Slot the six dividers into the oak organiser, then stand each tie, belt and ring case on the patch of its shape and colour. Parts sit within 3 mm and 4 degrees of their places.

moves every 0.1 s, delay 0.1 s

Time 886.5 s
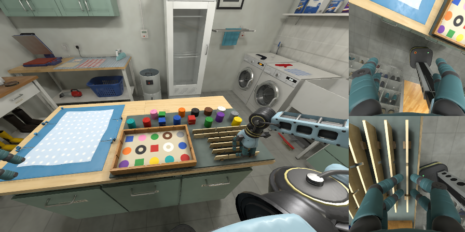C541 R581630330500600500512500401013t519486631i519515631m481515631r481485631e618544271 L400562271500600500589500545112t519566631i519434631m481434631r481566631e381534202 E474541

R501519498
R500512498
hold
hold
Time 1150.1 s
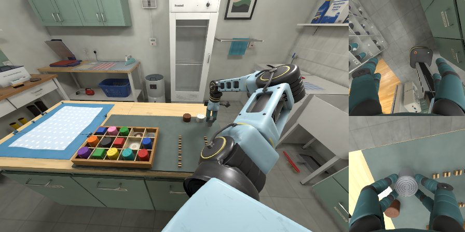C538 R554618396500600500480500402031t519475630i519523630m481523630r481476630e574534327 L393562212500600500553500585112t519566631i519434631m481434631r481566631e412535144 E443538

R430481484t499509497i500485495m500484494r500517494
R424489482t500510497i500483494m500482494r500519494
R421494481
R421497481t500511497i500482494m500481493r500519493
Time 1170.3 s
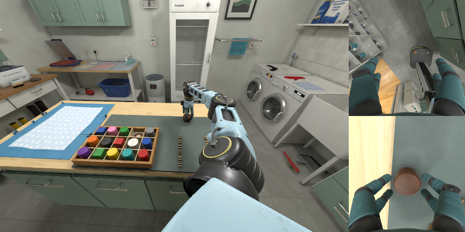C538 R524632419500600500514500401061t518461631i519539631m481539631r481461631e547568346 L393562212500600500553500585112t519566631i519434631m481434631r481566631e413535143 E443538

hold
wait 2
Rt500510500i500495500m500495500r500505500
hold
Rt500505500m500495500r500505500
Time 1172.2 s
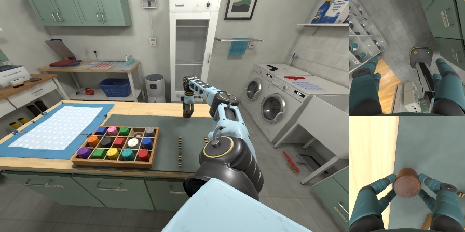C538 R523619418500600500517500401042t519472630i519530631m481531631r481470631e550563346 L393562212500600500553500585112t519566631i519434631m481434631r481566631e413535143 E443538

R452464474500470500500r500510498
R441474468500465500500
R434483464499463500500r500509498
R429491461499462500500
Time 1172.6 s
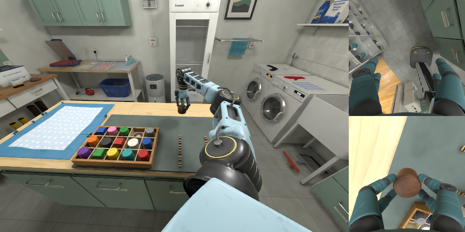C538 R508608411500600501546500411042t519472630i519530631m481531631r481470631e548563346 L393562212500600500553500585112t519566631i519434631m481434631r481566631e413535143 E443538

R426495460499462501500
R424498459499462501500
R422499458500462501500
R422499458500463501500
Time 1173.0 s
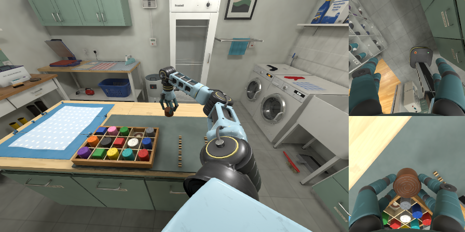C538 R485607399500600500578500437042t519472630i519530631m481531631r481470631e539566348 L393562212500600500553500585112t519566631i519434631m481434631r481566631e413535143 E443538

R422501458500464501500
R422505458500465500500
R426512460500467500500
R432521463500470501500
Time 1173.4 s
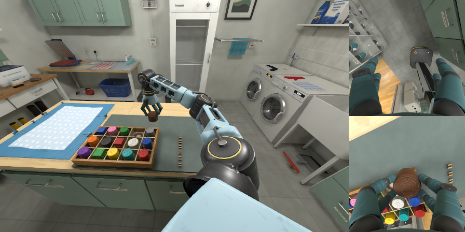C538 R461608386501600500596499471042t519472630i519530631m481531631r481470631e523570348 L393562212500600500553500585112t519566631i519434631m481434631r481566631e413535143 E443538

R446532470500477501500
R463541479500486501500
R480545487500493501500
R492544494
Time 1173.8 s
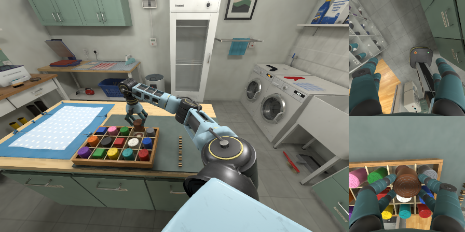C538 R445617377501600500600499495042t519472630i519530631m481531631r481470631e513574346 L393562212500600500553500585112t519566631i519434631m481434631r481566631e413535143 E443538

R498538498
R501530499
R501521499
hold
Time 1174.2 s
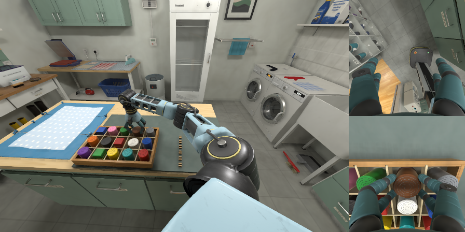C538 R443629376500600500600500497042t519472630i519530631m481531631r481470631e513578344 L393562212500600500553500585112t519566631i519434631m481434631r481566631e413535143 E443538

hold
hold
hold
hold
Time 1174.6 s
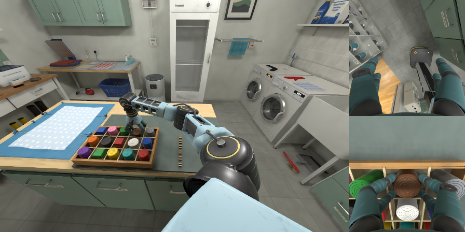C538 R443632376500600500600500496042t519472630i519530631m481531631r481470631e513578344 L393562212500600500553500585112t519566631i519434631m481434631r481566631e413535143 E443538

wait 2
R502499500t499506499i501491498m501489498r501509498
Ri501491498m501489498r501509498
Ri501491498m501489498r501509498
Ri501491498m501489497r501509498
Ri501490498m501489497r501510498
Ri501490498m501489497r501510498
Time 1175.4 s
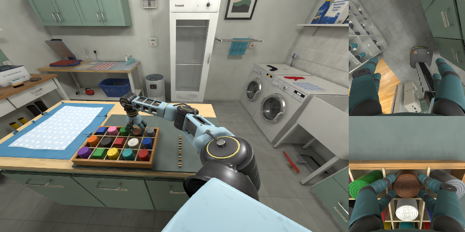C538 R443632376500600500600500496042t519472630i519530631m481531631r481470631e513578344 L393562212500600500553500585112t519566631i519434631m481434631r481566631e413535143 E443538

Rt500507499i501490498m501488498r501510498
Ri501489498m501488498r501511498
Ri501489498m501488498r501511498
Ri501490498m501488498r501511498
Ri501490498m501489498r501510498
Rt499506499i501491498m501489498r501510498
Ri501491498m501490498r501509498
Ri501491498m501490498r501509498
Rt500506499i501492498m501490498r501509498
Ri501491498m501490498r501509498
Ri501491498m501489498r501509498
R501498499i501491498m501489498r501509498
R501497499i501491498m501489498r501510498
Ri501491498m501489498r501510498
